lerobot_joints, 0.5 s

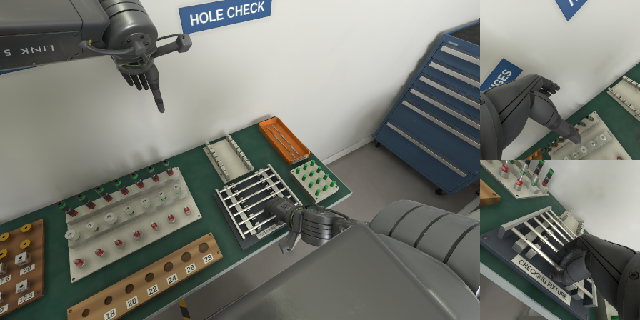R joints -38 54 -15 135 -9 -48 58, 303 -252 857, 11 1 -99, 99 6 11, 14, tips 13 26 105, 20 52 106, 5 52 105, -8 34 55, -18 33 49. L joints 120 5 -110 84 -95 69 -99, 562 -65 1197, 0 0 -100, -100 0 0, 81, tips 13 10 103, 18 -89 104, 3 -90 105, -11 -90 102, -24 -88 86. Torso joints 813. Base. Head -29 52. Camera 119 -38 1477, 54 -30 -79, -48 -88 0
{"right_j1.pos": -38.5, "right_j2.pos": 53.8, "right_j3.pos": -14.8, "right_j4.pos": 134.9, "right_j5.pos": -9.4, "right_j6.pos": -48.2, "right_j7.pos": 58.4, "right_grip.pos": 17, "right_thumb_x.pos": 12.9, "right_thumb_y.pos": 26.0, "right_thumb_z.pos": 104.8, "right_index_x.pos": 19.8, "right_index_y.pos": 52.1, "right_index_z.pos": 105.7, "right_middle_x.pos": 5.4, "right_middle_y.pos": 52.4, "right_middle_z.pos": 105.5, "right_ring_x.pos": -8.1, "right_ring_y.pos": 34.2, "right_ring_z.pos": 55.1, "right_little_x.pos": -18.1, "right_little_y.pos": 33.3, "right_little_z.pos": 48.9, "left_j1.pos": 120.1, "left_j2.pos": 5.4, "left_j3.pos": -110.2, "left_j4.pos": 84.3, "left_j5.pos": -95.1, "left_j6.pos": 68.7, "left_j7.pos": -98.9, "left_grip.pos": 100, "left_thumb_x.pos": 12.7, "left_thumb_y.pos": 10.3, "left_thumb_z.pos": 103.3, "left_index_x.pos": 17.7, "left_index_y.pos": -89.0, "left_index_z.pos": 104.2, "left_middle_x.pos": 3.3, "left_middle_y.pos": -89.5, "left_middle_z.pos": 105.2, "left_ring_x.pos": -10.5, "left_ring_y.pos": -90.1, "left_ring_z.pos": 102.1, "left_little_x.pos": -23.7, "left_little_y.pos": -87.9, "left_little_z.pos": 85.7, "t1.pos": 813.2, "forward.pos": 0.0, "left.pos": 0.0, "turn_left.pos": 0.0, "pan.pos": -28.6, "tilt.pos": 51.6}

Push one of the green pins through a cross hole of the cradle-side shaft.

{"right_j1.pos": -39.7, "right_j2.pos": 56.6, "right_j3.pos": -12.0, "right_j4.pos": 139.5, "right_j5.pos": -6.6, "right_j6.pos": -51.4, "right_j7.pos": 58.8, "right_grip.pos": 17, "right_thumb_x.pos": 13.1, "right_thumb_y.pos": 26.4, "right_thumb_z.pos": 104.8, "right_index_x.pos": 19.8, "right_index_y.pos": 52.1, "right_index_z.pos": 104.9, "right_middle_x.pos": 5.4, "right_middle_y.pos": 51.8, "right_middle_z.pos": 105.5, "right_ring_x.pos": -8.1, "right_ring_y.pos": 34.3, "right_ring_z.pos": 55.4, "right_little_x.pos": -18.0, "right_little_y.pos": 33.3, "right_little_z.pos": 49.2, "left_j1.pos": 120.1, "left_j2.pos": 5.4, "left_j3.pos": -110.2, "left_j4.pos": 84.3, "left_j5.pos": -95.1, "left_j6.pos": 68.7, "left_j7.pos": -99.0, "left_grip.pos": 100, "left_thumb_x.pos": 12.7, "left_thumb_y.pos": 10.3, "left_thumb_z.pos": 103.3, "left_index_x.pos": 17.7, "left_index_y.pos": -89.1, "left_index_z.pos": 104.2, "left_middle_x.pos": 3.3, "left_middle_y.pos": -89.6, "left_middle_z.pos": 105.2, "left_ring_x.pos": -10.5, "left_ring_y.pos": -90.1, "left_ring_z.pos": 102.1, "left_little_x.pos": -23.7, "left_little_y.pos": -87.9, "left_little_z.pos": 85.7, "t1.pos": 813.2, "forward.pos": -0.1, "left.pos": -0.1, "turn_left.pos": 0.0, "pan.pos": -28.6, "tilt.pos": 51.6}
